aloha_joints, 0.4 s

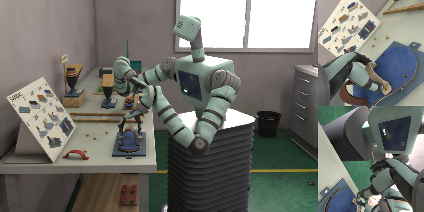R joints 60 44 -23 123 148 -111 -43, 365 -66 161, 20 46 -86, -90 43 2, 71, tips 13 -3 104, 18 81 105, 3 81 106. L joints 45 21 -23 124 73 -128 69, 480 67 57, 0 -2 -100, -88 47 -1, 64, tips 13 -3 104, 18 -83 106, 3 -77 105. Torso joints 166. Base. Camera 1001 1307 548, -45 -85 -27, -88 47 1
[0.784, 0.369, -0.396, 2.166, 1.271, -2.229, 1.210, 0.80, 0.013, -0.003, 0.104, 0.018, -0.083, 0.106, 0.003, -0.077, 0.105, 1.047, 0.764, -0.395, 2.153, 2.585, -1.944, -0.755, 0.88, 0.013, -0.003, 0.104, 0.018, 0.081, 0.105, 0.003, 0.081, 0.106, 0.166, 0.000, 0.000, 0.000]

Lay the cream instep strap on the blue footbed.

[0.782, 0.368, -0.397, 2.165, 1.266, -2.225, 1.207, 0.82, 0.013, -0.002, 0.104, 0.018, -0.084, 0.106, 0.003, -0.079, 0.105, 1.047, 0.764, -0.395, 2.152, 2.585, -1.944, -0.755, 0.88, 0.013, -0.002, 0.104, 0.018, 0.081, 0.105, 0.003, 0.081, 0.106, 0.166, 0.000, 0.000, 0.000]
